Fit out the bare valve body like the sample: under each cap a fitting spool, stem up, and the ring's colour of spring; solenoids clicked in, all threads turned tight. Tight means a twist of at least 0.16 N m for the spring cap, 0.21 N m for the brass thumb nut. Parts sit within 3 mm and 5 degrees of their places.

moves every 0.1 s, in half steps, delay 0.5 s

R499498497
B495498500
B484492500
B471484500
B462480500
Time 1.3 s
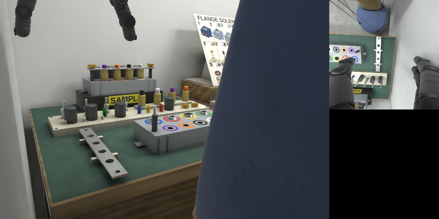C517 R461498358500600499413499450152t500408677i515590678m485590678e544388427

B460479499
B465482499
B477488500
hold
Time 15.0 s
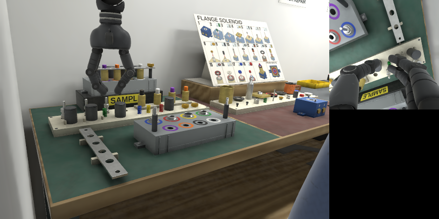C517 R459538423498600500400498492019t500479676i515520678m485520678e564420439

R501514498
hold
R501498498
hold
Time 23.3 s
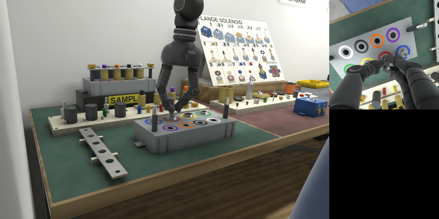C517 R509547411492600498401492487000t500490676i515512678m485507677e606423455

R499498497
hold
Rt500502499i500496499m500499500
Rt500495500i500502499m500506501
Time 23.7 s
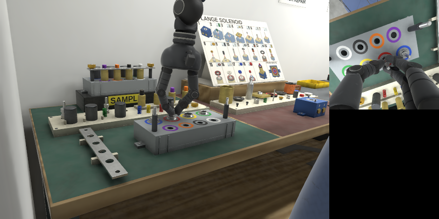C517 R509549411492600498401492487000t500490676i515512678m485507677e606424456

Rt500488500i500509499m500513501
Rt500486501i500511500m500515501
Rt500489500i500511500m500515500
Ri500506500m500508500
Rt500498500i500502500m500503500
hold
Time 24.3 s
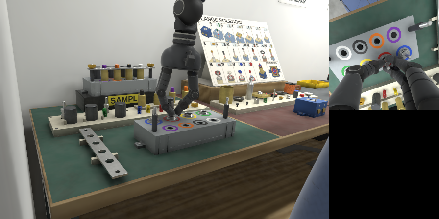C517 R509549411492600498401492487000t500488676i515513678m485509677e606424456

Rm500499500
hold
R499486497
R499466497
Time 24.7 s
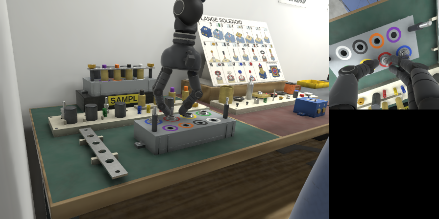C517 R509549411492600498401492487026t500476676i515524678m485524678e606424456

R485458499e501476489
R456464502e474478484
R422476507501496498500
R394486513502494496500
R382494516502496496500e401504474
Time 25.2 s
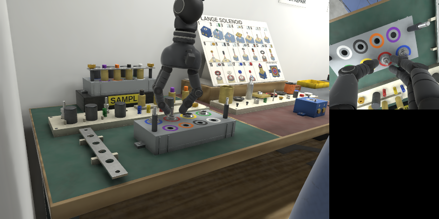C517 R509547411492600498401492487026t500475677i515524678m485524678e606424456

R380496515501496498500e400502467
R382496516503494499500
R382498516503494499500
R379500516504494497500
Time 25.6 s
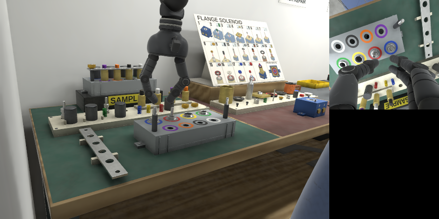C517 R497541413493600498401493485026t500475677i515524678m485523678e600419452

R376500517504494497500e391514441
R377500515503494499500e393514436
R382504516503494499500e394524434
R393514515503494499500e399534434
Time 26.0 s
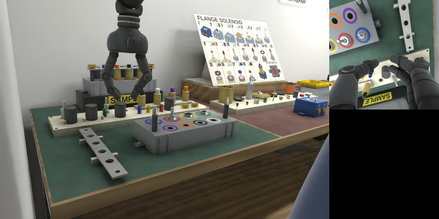C517 R470540417496600498402496482026t500475677i515524678m485523678e577419445

R410526512504496500500
R437530508504498502500
R473530504
R495522502502500501500
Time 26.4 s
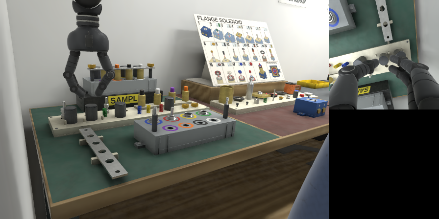C517 R443540422499600498403499477026t500475677i515524678m485524678e553422432

R504508502502500501500
hold
hold
hold
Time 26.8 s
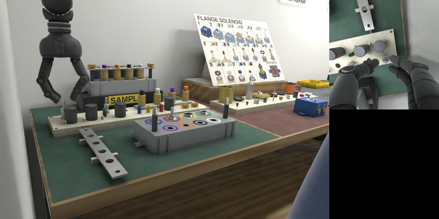C517 R426546424500600499403500474026t500475677i515524678m485524678e534429420

hold
hold
hold
hold
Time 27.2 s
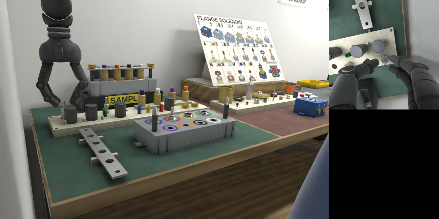C517 R426549425500600500403500474026t500475677i515524678m485523678e533432420

R503498499
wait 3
R501514498
R501528498
R501528498
R502520496
R502508496
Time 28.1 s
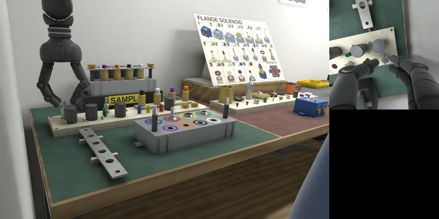C517 R426549425500600500403500474026t500475677i515524678m485523678e533432420

R501500498
hold
hold
R499498497t500505500i500495500m500496500
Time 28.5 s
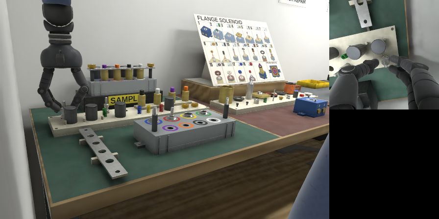C517 R426554425500600500403500474026t500475677i515524678m485524678e532435421

hold
R499498497t500505500i500495500m500496500
Rt500505500i500495500m500496500
Rt500505500i500495500m500496500
Rt500501500i500495500m500496500
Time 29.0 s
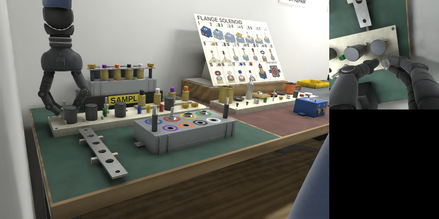C517 R426555425500600500403500474026t500475677i515524678m485524678e532436422

Ri500500499m500496500
R501494498t500504498i500497498m500499499
R501474498t500509497i500495498m500497499
R504448497t500511496i500493498m500496498e505472491
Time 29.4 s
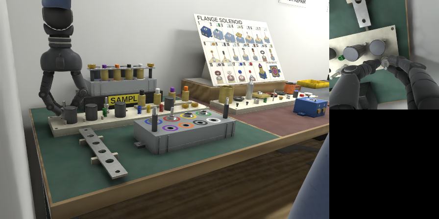C517 R426555425500600500403500474016t500481677i515518678m485519678e532436421

R524424497t500511496i500492498m500494498e523450498
R550412494500498500500i500491497m500493497e546440515
R581426495500496500500e575446538
R607454494498496499500e593458555
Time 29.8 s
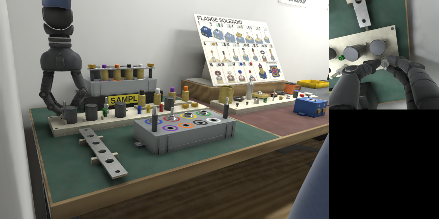C517 R426555425500600500403500474013t500481677i515517678m485517678e532436421

R619478492497496501500e603470562
R621490493497496501500e603480562
R622496491498494499500e601486557
R622496491498494499500e600488550
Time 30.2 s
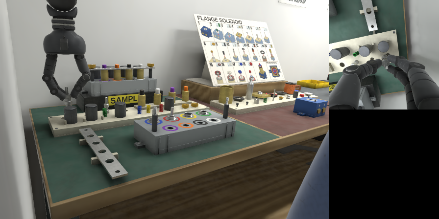C517 R431540424499600501404499474011t500484676i515517678m485517678e539425422

R623498489498494499500e602492546
R623498489498496499500e602496542
R622498491498496499500e603496535
R619498492498494499500e604496529
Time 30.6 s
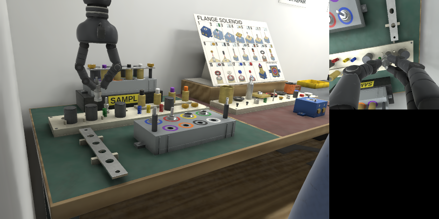C517 R456534423498600500404498471011t500484676i515517678m485517678e562416435

R620500490496494498500e605500527
R618504489496496498500e604504525
R603508492498496499500
R582514493
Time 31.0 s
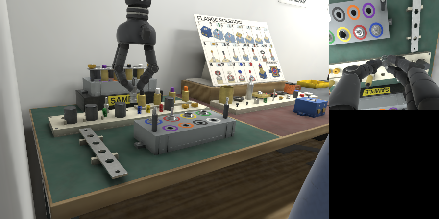C517 R483534421497600500406497467011t500484676i515517678m485517678e586413445

R548520493
R518522496
R502514496
R499502497
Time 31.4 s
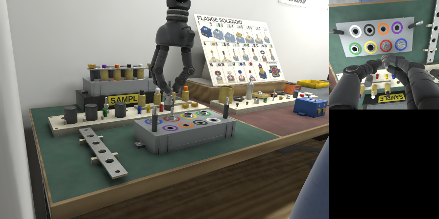C517 R509535419496600499407495463011t500484676i515517678m485517678e610412451

hold
hold
hold
hold
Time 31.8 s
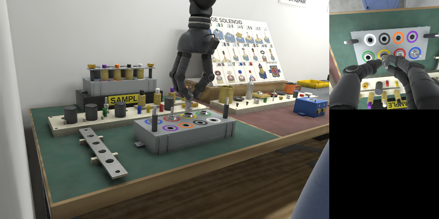C517 R521539418496600498408495462011t500484676i515517678m485517678e620415453

hold
hold
R497496496
hold
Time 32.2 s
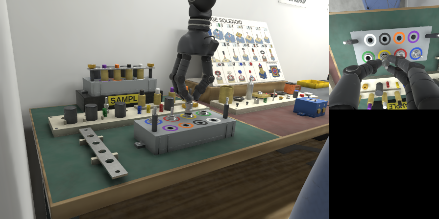C517 R521540418496600498408496462011t500484676i515517678m485517678e620416454

R497498496
hold
hold
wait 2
R501500498496500498500
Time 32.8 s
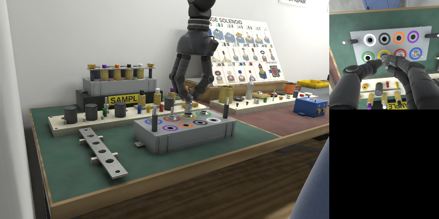C517 R521540418496600498408496462011t500484676i515517678m485517678e619415453

R500502500
R500502500
R499502497
hold
R500502496
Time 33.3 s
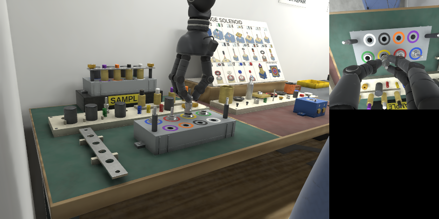C517 R521540418496600498408496462011t500484676i515517678m485517678e619416454

R499502497
R499504497
R499506497e503508504
R499506497e503508504
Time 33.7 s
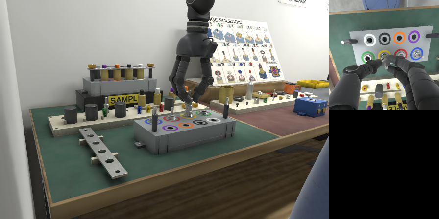C517 R521541418497600496408496462011t500484676i515517678m485517678e619417454

R499506497499500502500e504506502
R499506497
R499506497
R499508497
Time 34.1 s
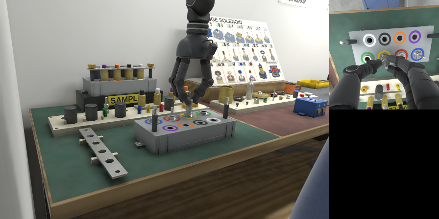C517 R521543418497600496408496462011t500484676i515517678m485517678e619418455

R499508497
R499506497
R499496497
hold
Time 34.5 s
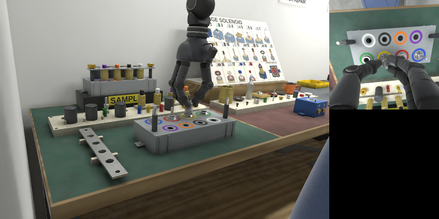C517 R521545418496600496408495462011t500484676i515517678m485517678e619418455

hold
hold
hold
hold
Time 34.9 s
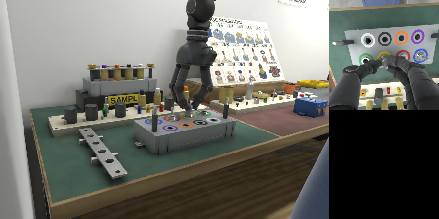C517 R521547418496600496408495462011t500483676i515517678m485517678e618420455

hold
R499500497
R499504497
R499506497
R499506497
R499504497
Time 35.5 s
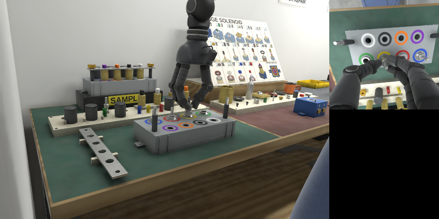C517 R521546418496600496408495462011t500483676i515517678m485517678e618420455

R499504497
R499506497t500508497m500492497
R499506497
hold
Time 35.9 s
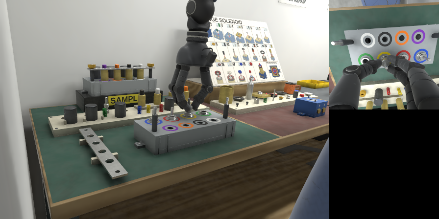C517 R521548418496600496408495462011t500483676i515516678m485517678e618421456

hold
hold
R499498497t500505498i500495498m500496498
Rt500501500i500499500m500499500
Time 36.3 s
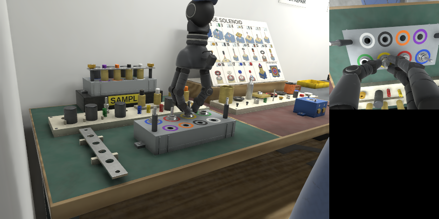C517 R521550418496600496408495462011t500483677i515516678m485517678e618422456

R499496497t500499500i500501500m500501500
Rt500498500i500503500m500503500
Rt500497500i500504500m500504500
Rt500495500i500504500
hold
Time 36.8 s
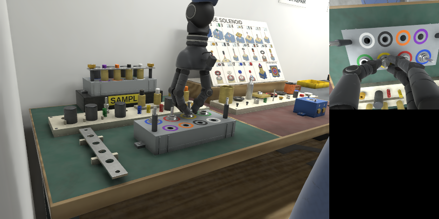C517 R521550418496600496408495462011t500483677i515516678m485517677e617422457

hold
hold
hold
hold
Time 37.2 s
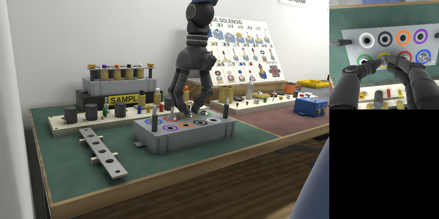C517 R521550418496600496408495462016t500481677i515519678m485519678e617422456

hold
R499490497
R496472498
R480460503501500498500
R446462513501502498500e463478485
R414472523501504498500e434484484
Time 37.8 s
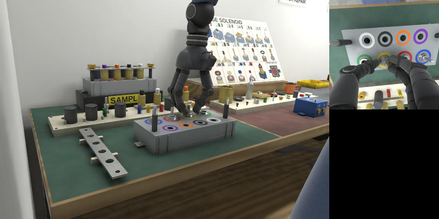C517 R521550418496600496408495462022t500477677i515522678m485521678e618422457

R394484531503506499500e416496484
R388492534503506499500e408502482
R388496534504506497500
R388498534503506499500
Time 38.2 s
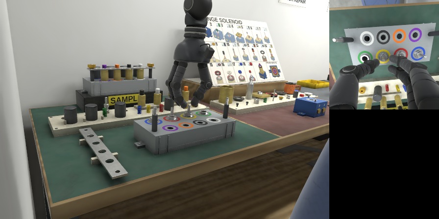C517 R518544419497600496407496462022t500477677i515522678m485521678e617420455

R388500534504506500500
R390500535504508500500e402516467
R389504533504508500500e398520463
R399510529504506500500e406526465
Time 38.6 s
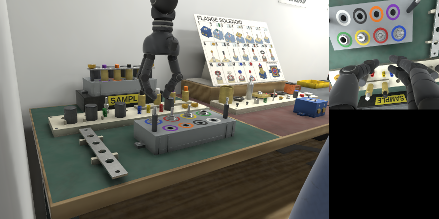C517 R494541428498600497406497466022t500477677i515522678m485521678e599417451

R423520523e426530473
R450528515504502502500
R479528505
R497522501
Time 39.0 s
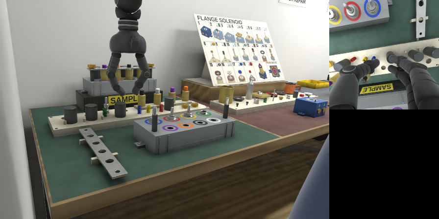C517 R470541436500600498404500471022t500477677i515522678m485521678e576420445

hold
hold
hold
hold
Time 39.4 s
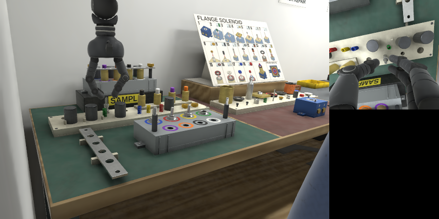C517 R455547441501600499403501474022t500477677i515522678m485521678e560425439

hold
R499516497t500503499i500497499m500498500
R499530497t500504499
R498528499t500502500i500498500
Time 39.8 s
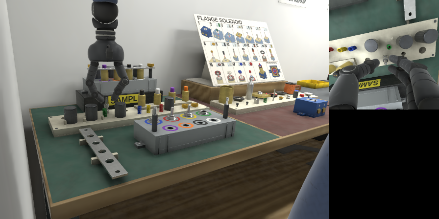C517 R455549441500600500404500474022t500477677i515522678m485521678e559427439

R499518497t500503499i500497499m500498499
R500508496t500500501i500500501m500499500
hold
Rt500499500i500501500
hold
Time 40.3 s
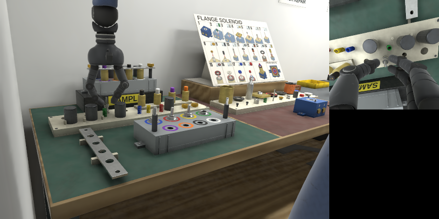C517 R455553441500600500404500474019t500479676i515520678m485520678e558430440

hold
Rt500505500i500495500m500496500
Rt500504500i500496500
R501498498t500504500i500496500m500496500
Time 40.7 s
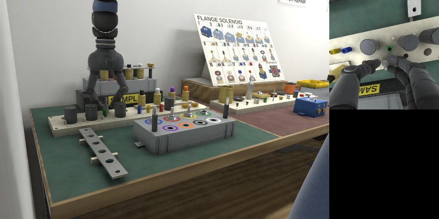C517 R455555441500600500404500474017t500479677i515519678m485519678e558431441

Rt500505500i500495500m500495500
hold
Rt500504500i500495500m500495500
Rt500501499i500499499m500499499
Rt500504498i500497498m500497498
Rt500507496i500495497m500495497
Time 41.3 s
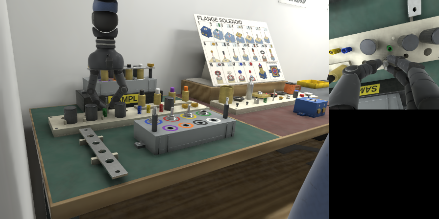C517 R455555441500600500403500474010t500483676i515516678m485516678e558431441

Rm500495498
Rt500507497
hold
hold
R499496497
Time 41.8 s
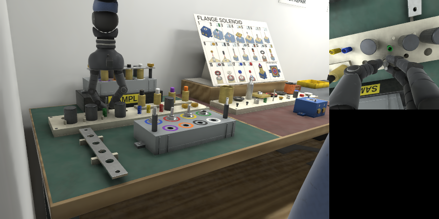C517 R455555441500600500403500474005t500486676i515513678m485513678e558431441

hold
hold
R499484497
R499462497e498480490
R509436496e510462489
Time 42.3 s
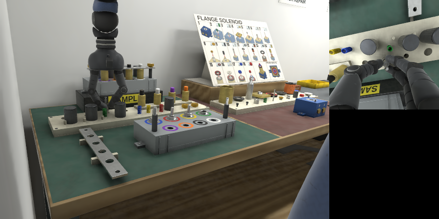C517 R455555441500600500403500474003t500487676i515513677m485513677e558432441

R524416492e528452494
R554420487e554452508
R588442482e584462525
R610468478e601474536
R618486476497500501500e606486539
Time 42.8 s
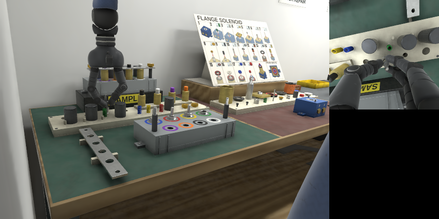C517 R455552442500600500403500474003t500487676i515513677m485513677e559429440

R618494476e607492537
R618498476e607496533
R619498474498500499500e607498528
R619498474e610498523
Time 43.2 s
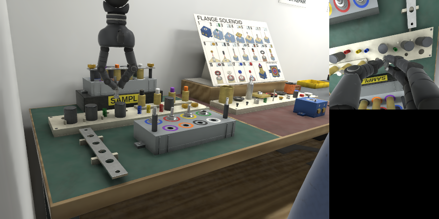C517 R467536439499600501403500474003t500487675i515513677m485513677e572418442

R621498475498500499500e612502519
R618502476e611508517
R609506477498500499500e604510513
R591512480e585514510
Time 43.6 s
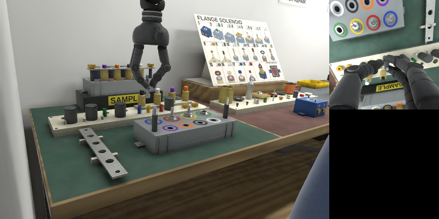C517 R493535434498600500404498474003t500487675i515513677m485513677e597414449

R564516486498502499500e556520509
R530522491e525520508
R509520496e505514507
hold
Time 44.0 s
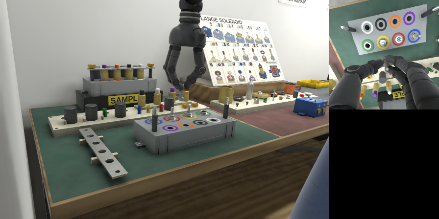C517 R519535428497600500404497474003t500487675i515513677m485513677e622414453

hold
R500496496
hold
hold
